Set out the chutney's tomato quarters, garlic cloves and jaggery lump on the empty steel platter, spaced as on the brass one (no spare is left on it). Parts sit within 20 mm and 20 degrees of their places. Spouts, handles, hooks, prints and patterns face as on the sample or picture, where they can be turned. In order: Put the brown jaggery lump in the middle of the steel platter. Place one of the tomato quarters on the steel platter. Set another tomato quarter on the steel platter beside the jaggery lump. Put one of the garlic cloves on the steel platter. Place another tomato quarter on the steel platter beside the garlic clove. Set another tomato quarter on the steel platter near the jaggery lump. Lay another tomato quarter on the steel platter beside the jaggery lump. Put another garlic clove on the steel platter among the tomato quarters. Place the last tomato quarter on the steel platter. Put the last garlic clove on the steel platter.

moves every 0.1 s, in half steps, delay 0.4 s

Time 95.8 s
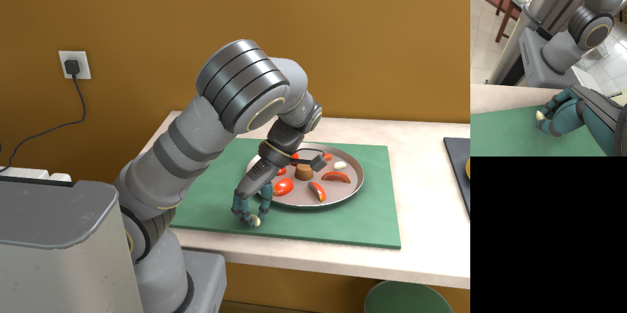C531 R500640424500600500411500454010t513526605i518548606m503549605e498554376

R558460543500552500500
R569478549500566500500
R573494553500568500500
R573510550500566500500
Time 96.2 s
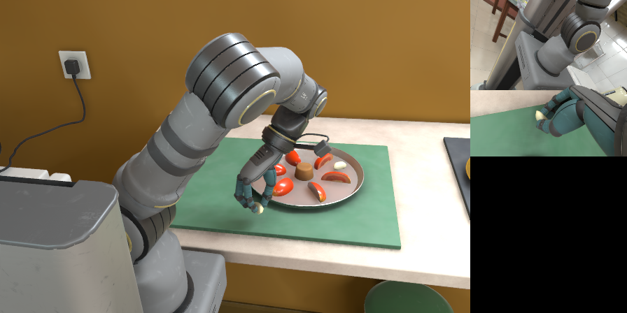C531 R503631426500600500409500459009t513527604i518548606m503549605e496552375

R569526549500560500500
R552540537500542500500
R532550525
R514548512
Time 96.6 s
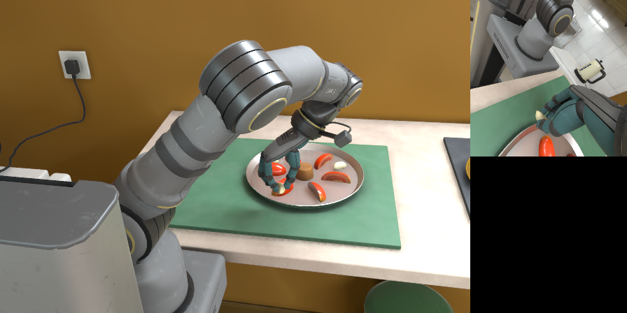C531 R514628434500600500400500496009t513527604i518548606m503549605e499554377

R505540504
R502524501
hold
hold
